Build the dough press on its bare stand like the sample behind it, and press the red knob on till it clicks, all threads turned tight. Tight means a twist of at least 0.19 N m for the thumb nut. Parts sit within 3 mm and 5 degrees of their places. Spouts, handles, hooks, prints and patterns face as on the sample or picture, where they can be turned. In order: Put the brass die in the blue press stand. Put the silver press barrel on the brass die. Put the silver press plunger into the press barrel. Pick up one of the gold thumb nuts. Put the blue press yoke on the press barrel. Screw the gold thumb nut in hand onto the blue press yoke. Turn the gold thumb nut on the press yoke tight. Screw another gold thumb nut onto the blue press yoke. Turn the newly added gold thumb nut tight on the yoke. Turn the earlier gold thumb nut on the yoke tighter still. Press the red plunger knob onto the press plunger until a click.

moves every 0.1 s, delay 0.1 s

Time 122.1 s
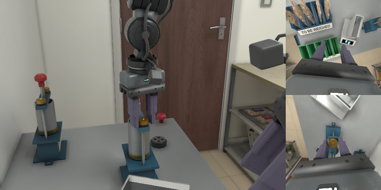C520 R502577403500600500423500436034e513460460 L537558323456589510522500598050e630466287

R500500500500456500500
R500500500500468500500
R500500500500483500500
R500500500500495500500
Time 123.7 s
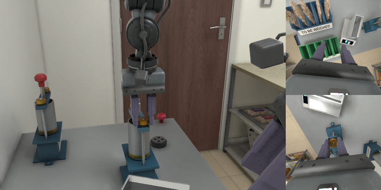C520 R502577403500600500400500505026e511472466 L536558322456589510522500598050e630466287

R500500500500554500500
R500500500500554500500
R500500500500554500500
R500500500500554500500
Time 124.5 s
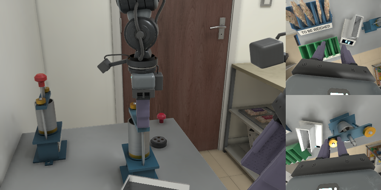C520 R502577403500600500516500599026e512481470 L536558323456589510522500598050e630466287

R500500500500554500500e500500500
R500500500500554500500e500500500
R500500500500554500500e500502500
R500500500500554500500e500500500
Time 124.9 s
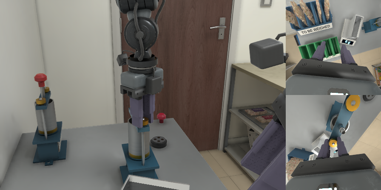C520 R502577403500600500578500563026e512481470 L536558323456589510522500598050e630465287

R500500500500554500500e500501500
R500500500500554500500e500500499
R500500500500555500500e500500499
R500500500500554500500e500501500
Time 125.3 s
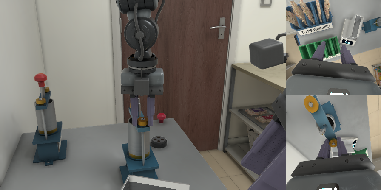C520 R502577403500600500599500485026e512482470 L536558323456589510522500598050e630466287

R500501500500554500500e500500500
R500501500500553500500e500501500
R500500500500543500500
R500500500500532500500
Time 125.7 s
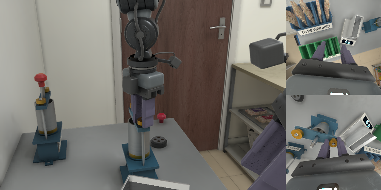C520 R502577403500600500555500417026e512482470 L536558322456589510522500598050e630466287

R499500500500518500500
hold
hold
R500500500500496500510
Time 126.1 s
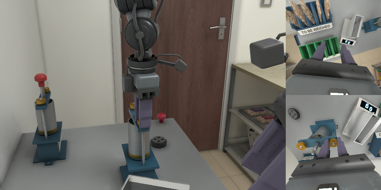C520 R502577403500600500528500404026e512484471 L537558322456589510522500598050e630466287

R500500500500489500508
R500500500500472500500
R500500500500455500500
R500500500500448500500e498484495
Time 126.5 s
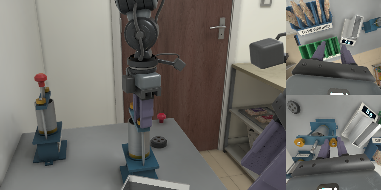C520 R502577403500600500556500417027e512482470 L536558323456589510522500598050e630466287

R500500499500447500500
R499500499500446500500
R500500500500446500500
R500499500500447500500e500482495
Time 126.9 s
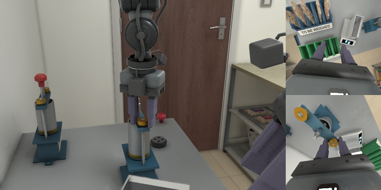C520 R502577403500600500597500475034e511476468 L536558322456589510522500598050e629465287

R500500500500447500500
R500500500500447500500
R500500500500447500500e501483491
R500499500500447500500
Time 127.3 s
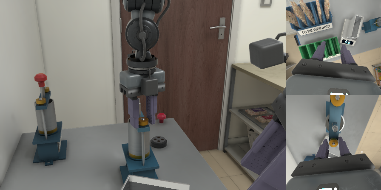C520 R502577403500600500578500562034e511467464 L536558322456589510522500598050e630466287

R500499500500447500500
R500499500500447500500
R500500500500447500500e502490494
R500500500500447500500e500498499
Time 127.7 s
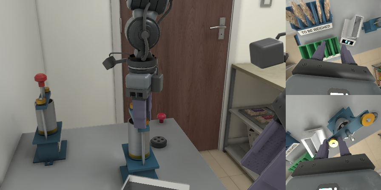C520 R502577403500600500518500598034e512462461 L536558322456589510522500598050e630466287

R500500500500447500500e499501501
R500500500500447500500e500497499
R500500500500447500500e500497499
R500500500500447500500e500500500
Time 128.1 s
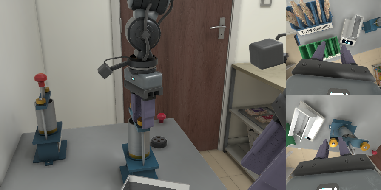C520 R502577403500600500432500573034e513461460 L536558323456589510522500598050e630466287

R500500500500447500500e499500501
R500500500500447500500e500500500
R500500500500447500500e499500501
R500500500500446500500e499500501
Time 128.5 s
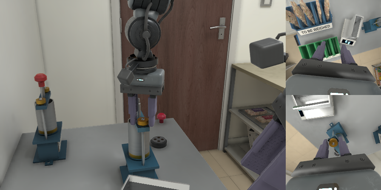C520 R502577403500600500400500500034e513461460 L536558322456589510522500598050e630465287

R500500500500448500500e499502502
R500500500500457500500
R500500500500468500500e501497498
R500499500500483500500
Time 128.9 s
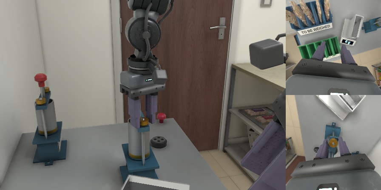C520 R502577403500600500424500435034e513460460 L536558323456589510522500598050e630466287

R500500500500495500500
hold
hold
R500500500500504500466
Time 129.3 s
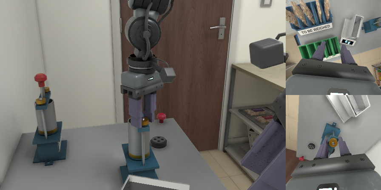C520 R502577403500600500431500428034e513460460 L536558322456589510522500598050e630466287

R500500500500511500500
R500500500500527500500
R500500500500542500500
R500500500500549500500
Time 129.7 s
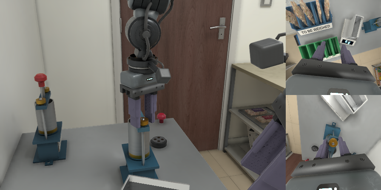C520 R502577403500600500413500452032e512464462 L536558322456589510522500598050e630466287

R500500500500550500500
R500500500500550500500
R500500500500550500500
R500500500500550500500
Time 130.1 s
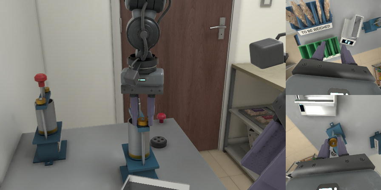C520 R502577403500600500401500517027e511469465 L536558322456589510522500598050e630466287

R500500500500550500500
R500500500500550500500
R500500500500550500500
R500500500500550500500
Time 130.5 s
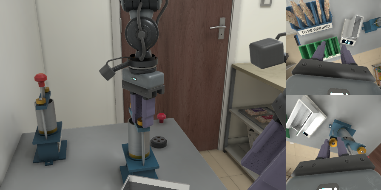C520 R502577403500600500450500586027e511478469 L536558322456589510522500598050e630466287

R500500500500550500500
R500500500500550500500e501505502
R500500500500550500500e500499501
R500500500500550500500e500498501
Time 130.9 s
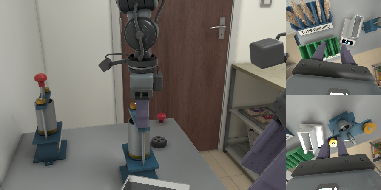C520 R502577403500600500515500599027e512481470 L536558322456589510522500598050e630466287

R500500500500550500500e500500501
R500500500500550501500e500501501
R500500500500551501500e499497499
R500500500500551500500
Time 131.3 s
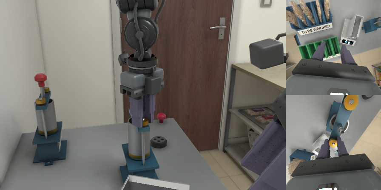C520 R502577403500600500580500560027e512481470 L536558323456589510522500598050e630466287

R500500500500549500500e500500500
R500500500500544500500e500497500
R500500500500538500500
R500500500500533500500e500500501
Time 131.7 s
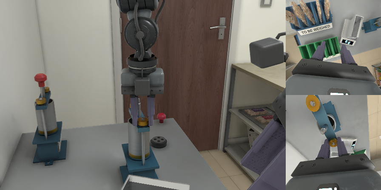C520 R502577403500600500599500484027e512482470 L536558323456589510522500598050e630465287

R500500500500529500500
R500500500500527500500e500501501
R500500500500524500500
R500500500500515500500
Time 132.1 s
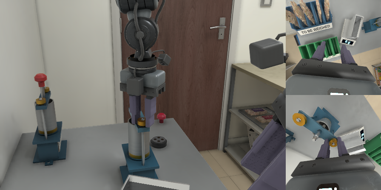C520 R502577403500600500584500445027e512482470 L536558323456589510522500598050e630466287

hold
hold
R500500500500510500500e499494498
R500500500500519500500
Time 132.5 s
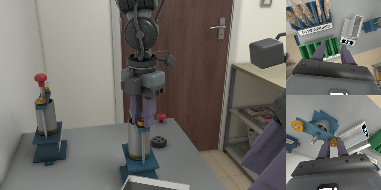C520 R502577403500600500578500437026e512481470 L536558322456589510522500598050e630466287

R500500500500522500500
R500500500500522500500
R500500500500523500500
R500500500500523500500e501504501
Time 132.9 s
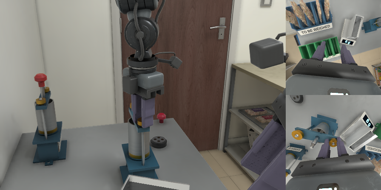C520 R502577403500600500558500418025e512483470 L536558323456589510522500598050e630466287

R500500500500524500500
R500500500500524500500
R500500500500524500500
R499500500500523500500
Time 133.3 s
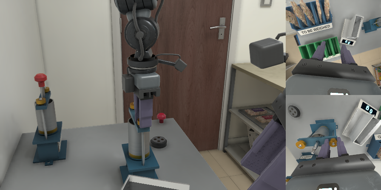C520 R502577403500600500528500404026e512485471 L536558323456589510522500598050e630465287

R499500500500515500500
hold
hold
R500500500500502500513
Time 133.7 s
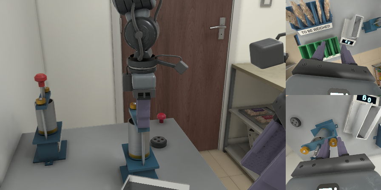C520 R502577403500600500509500400027e513486471 L536558322456589510522500598050e630465287

hold
hold
hold
hold
hold
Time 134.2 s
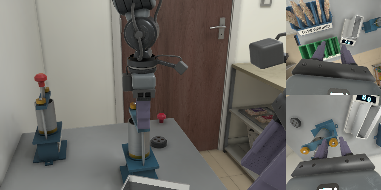C520 R502577403500600500507500400040e513486471 L536558323456589510522500598050e629465287

R500500500500497500500
R500500500500478500500e498491499
R500500500500457500500
R500499500500449500500
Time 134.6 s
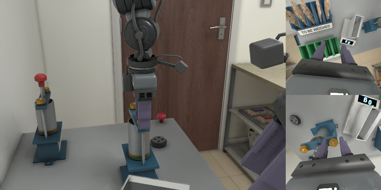C520 R502577403500600500522500402040e512485471 L536558323456589510522500598050e630465287

R500499500500448500500
R500500500500448500500e498486497
R500500499500448500500
R500500499500448500500e499483494
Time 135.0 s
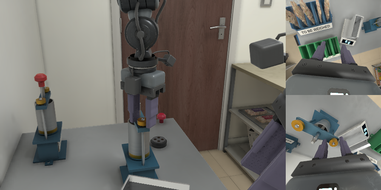C520 R502577403500600500590500456040e511478469 L536558323456589510522500598050e630466287

R501500500500448500500
R500500500500448500500
R500500500500448500500
R500499500500447500500e501481492
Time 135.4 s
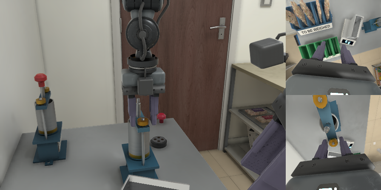C520 R502577403500600500594500535040e511471466 L536558323456589510522500598050e630465287

R500500500500447500500
R499500500500448500500
R500500500500448500500
R500499500500448500500
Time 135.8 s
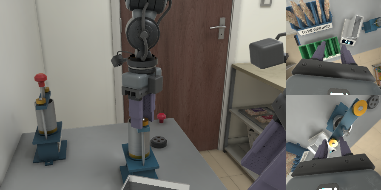C520 R502577403500600500548500588040e512465463 L536558322456589510522500598050e630465287

R501500500500448500500e504490492
R500500500500448500500e501498498
R500500500500448500500e499501501
R499500500500448500500e500501500
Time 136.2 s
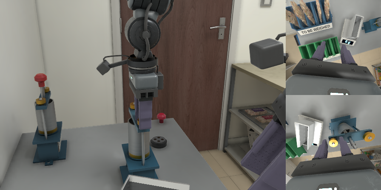C520 R502577403500600500460500592040e513461461 L536557322456589510522500598050e630465287

R500500500500448500500e500498499
R500499500500448500500e499498500
R500500500500448500500e499501501
R500501500500448500500e499499500
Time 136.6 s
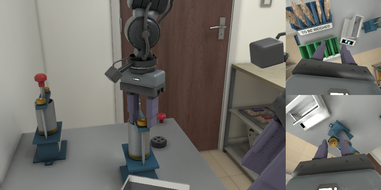C520 R502577403500600500406500535040e513461460 L536558322456589510522500598050e629465287

R500500500500451500500e499498500
R499499501500470500500
R499500504500490500500
R498499510
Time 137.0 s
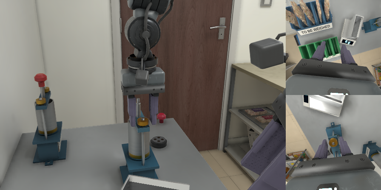C520 R502577403500600500402500479040e513460461 L536558322456589510522500598050e630465287

R497498516
R494498525
R493498532
R492499535e491501535
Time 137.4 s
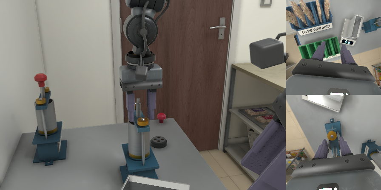C520 R500576410500600500402500479040e511458466 L536558322456589510522500598050e630465287

R493501534e492505536
R495503528e495504528
R495502520e497500519
R497501511e499502510
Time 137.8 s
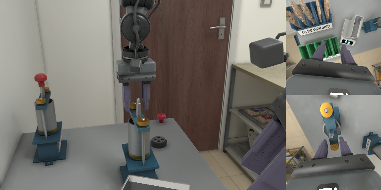C520 R497577426500600500402500479040e507459482 L536558323456589510522500598050e630465287

R498500505e499502507
Re499503505
R500500500
hold
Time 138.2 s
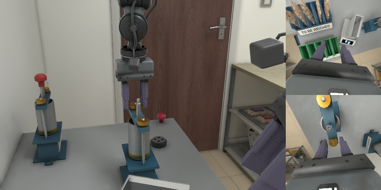C520 R497576428500600500402500479040e507460484 L536558323456589510522500598050e630465287

hold
R500500500500500500460
hold
hold
hold
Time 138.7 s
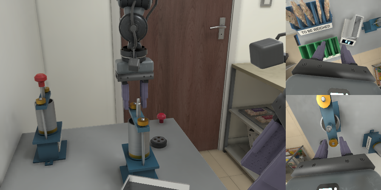C520 R497577428500600500402500479032e507460484 L536558322456589510522500598050e630466287

hold
hold
R500500500500504500500
R500500500500523500500
